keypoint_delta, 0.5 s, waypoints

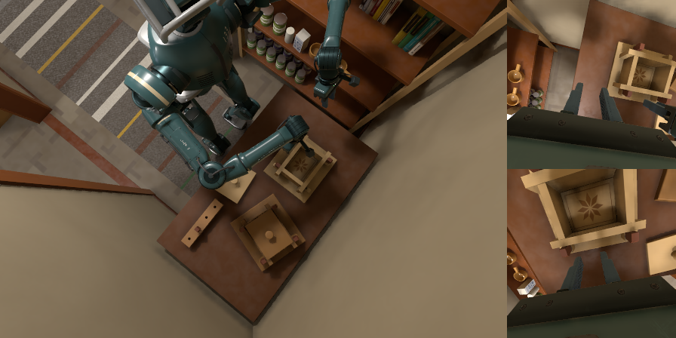R 147 1009 231, 4 100 -2, -62 1 -79, 33. L 280 935 378, 24 94 -24, -62 -4 -78, 32. Base. Camera 1152, 0 99 13, 100 0 0

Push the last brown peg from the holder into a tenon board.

R319508384549488458549487458 L500500500 B500500500
